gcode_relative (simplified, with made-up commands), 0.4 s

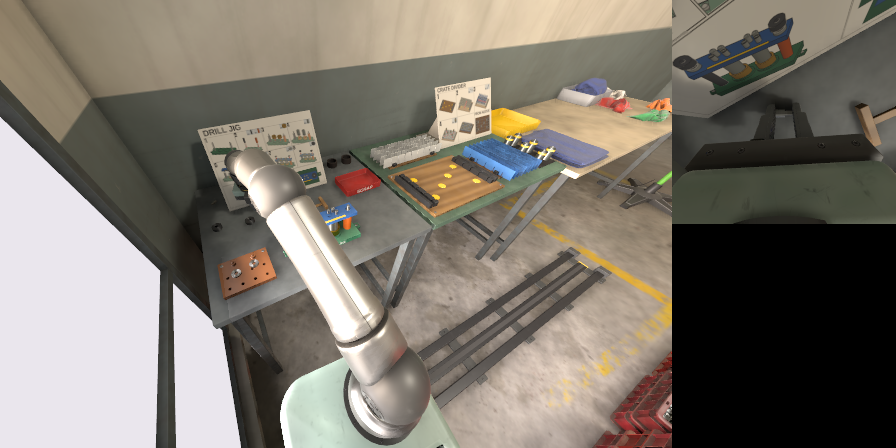R 724 155 18, 19 -7 -98, -32 -95 0, 23. Base. Head -22 46. Camera 8 121 599, 64 -26 -72, -37 -93 0

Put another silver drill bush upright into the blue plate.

G91 G1 X-30.0 Y-20.7 Z8.5 A0.1 B0.2 C12.3 S10.4
